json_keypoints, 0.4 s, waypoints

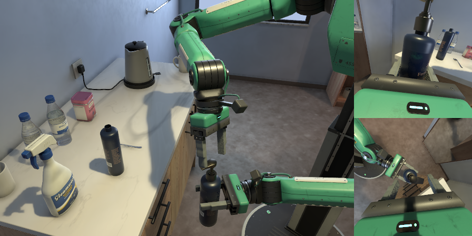R 531 -235 376, 19 30 -93, 98 4 21, 80. L 553 -244 221, 78 -63 1, -63 -78 -1, 55. Camera 951 36 850, -59 -56 -58, -69 73 0
{"right": {"points": [508.8, -271.6, 488.3, 482.7, -237.5, 365.7, 580.2, -233.0, 386.9]}, "left": {"points": [459.9, -168.6, 220.3, 529.8, -273.1, 220.8, 577.0, -214.4, 221.2]}}

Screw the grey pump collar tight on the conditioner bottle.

{"right": {"points": [526.0, -244.7, 498.7, 499.8, -265.6, 373.1, 568.0, -193.8, 386.8]}, "left": {"points": [459.9, -168.5, 220.8, 531.7, -270.7, 221.5, 575.2, -216.5, 221.9]}}
